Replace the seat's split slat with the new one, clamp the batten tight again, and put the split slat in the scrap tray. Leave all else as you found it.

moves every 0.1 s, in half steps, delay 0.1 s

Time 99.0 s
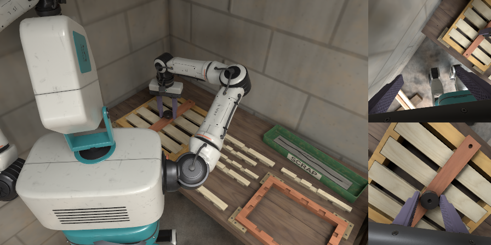C543 R478700472500600500400500502049e537622425 L400626449500600500600500505128e361582388

R500500500500390500500e505512502
R500502500500390500500
R500500500500390500500
R500500500500390500500
R500500500500390500500e502510504
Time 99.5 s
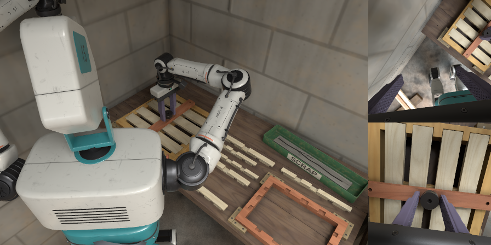C543 R478700472500600500448500415049e538627426 L400626449500600500600500505128e361582388

R500500500500390500500
R500500500500390500500
R500502500499390498500
R500500500499390498500e499508503
R500500500500388500500
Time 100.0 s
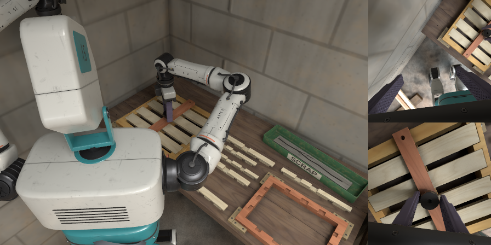C543 R478700472500600500547500412049e539630427 L400626449500600500600500505128e361582388

R500500500500390500500
R500500500500390500500
R500500500500398500500e501506502
R500500500500436500500
hold
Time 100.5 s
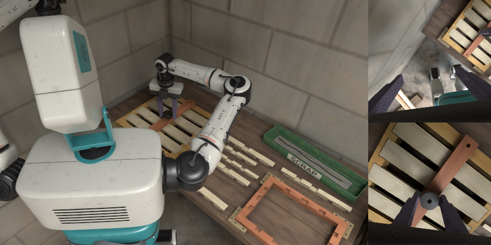C543 R478700472500600500598501482049e539632427 L400626449500600500600500505128e361582388

R500500500499496498500
R500500500499500498460
R500500500500500500460
R500500500500500500460
R500500500500500500460
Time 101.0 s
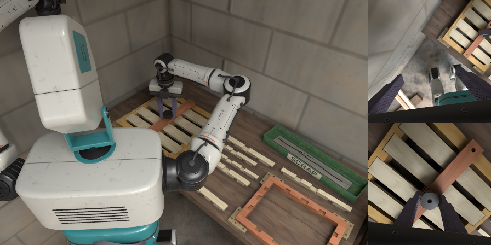C543 R478700472500600500599500484040e539632428 L400626449500600500600500505128e361582388

R500500500500508500490
R500500500500546500490
R500500500500584500490
R500500500500602500500
R500500500500606500500e498486496
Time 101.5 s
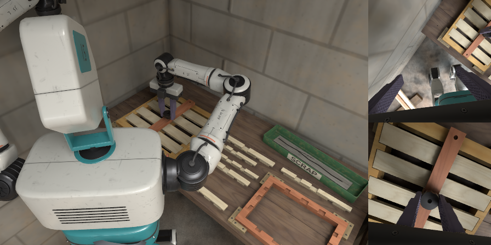C543 R478700472500600500577500436040e539631427 L400626449500600500600500505128e361582388

R500500500500606500500
R500500500500606500500
R500500500500606500500
R500500500502606499500e498486496
R500500500502606499500
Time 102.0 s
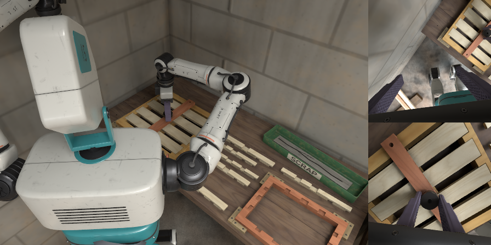C543 R478700472500600500488500401040e538628427 L400626449500600500600500505128e361582388

R500500500500604500500
R500500500501604502500e499482494
R500500500501606502500
R500500500500606500500
R500500500500606500500
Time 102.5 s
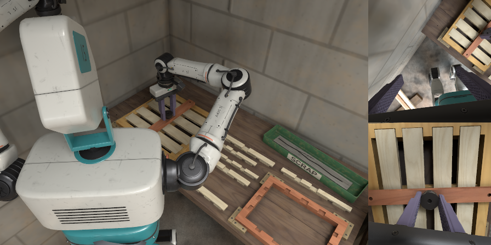C543 R478700472500600500410500456040e537624426 L400626449500600500600500505128e361582388

R500500500500606500500
R500500500500606500500e491480496
R500500500500606500500
R500500500500606500500
R500500500500606500500
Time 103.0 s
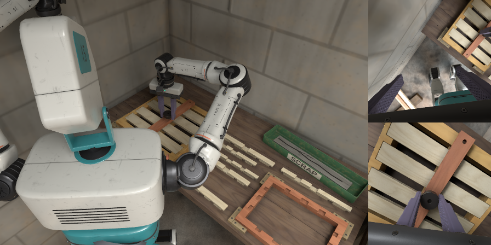C543 R478700472500600500415500552040e536620425 L400626449500600500600500505128e361582388

R500500500500606500500
R500500500500606500500
R500500500500606500500e488476495
R500500500500606500500
R500500500500604500500
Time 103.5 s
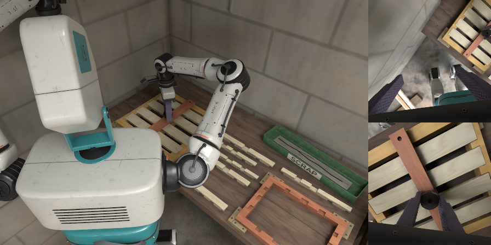C543 R478700472500600500496500600040e533615424 L400626449500600500600500505128e361582388

R500500500500588500500
R500500500500566500500
R502500499500538500500
hold
hold
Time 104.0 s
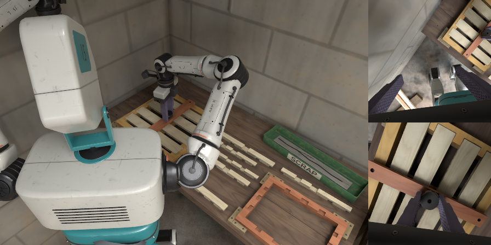C543 R478700472500600500542500591040e532612423 L400626449500600500600500505128e361582388

R500500500500506500520
hold
hold
hold
R500496500
R500484500
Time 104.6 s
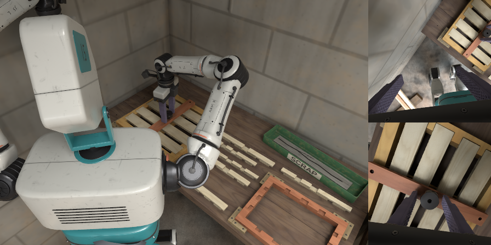C543 R478700471500600500544500590060e532612423 L400626449500600500600500505128e361582388

R500468500
R498450501
R500438500500498500540
R508430493500486500500
R518426483500470500500
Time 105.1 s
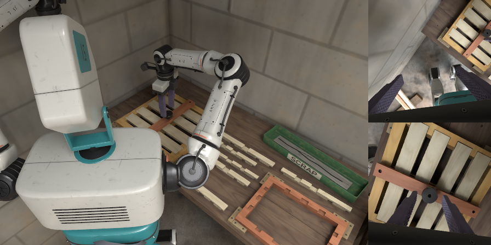C543 R478688471500600500542500591060e533608419 L400626449500600500600500505128e361582388

R536432462500462500500
R552444444499458498500
R561464437499458498500e563496445
R561480437497462499500
R551492447497470499500
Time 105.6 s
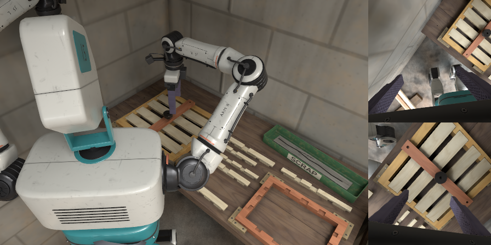C543 R491673459500600501507499600100e548606406 L400626449500600500600500505128e361582388

R537498464500478500500
R519500481500488500500
hold
hold
hold
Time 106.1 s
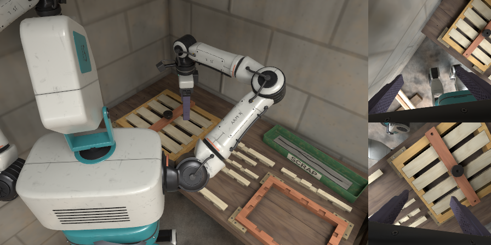C543 R497673452500600501493499600100e554608402 L400626449500600500600500505128e361582388

hold
hold
hold
hold
hold
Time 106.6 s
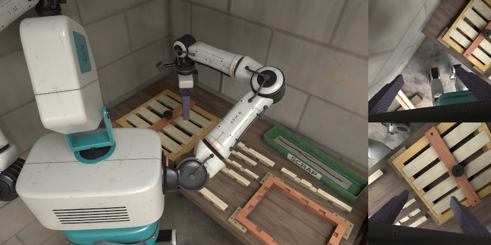C543 R497673452500600500493500600100e554608402 L400626449500600500600500505128e361582388

hold
hold
hold
hold
hold
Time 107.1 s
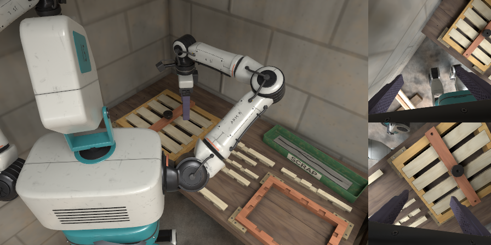C543 R497673452500600500493500600100e554608402 L400626449500600500600500505128e361582388

done
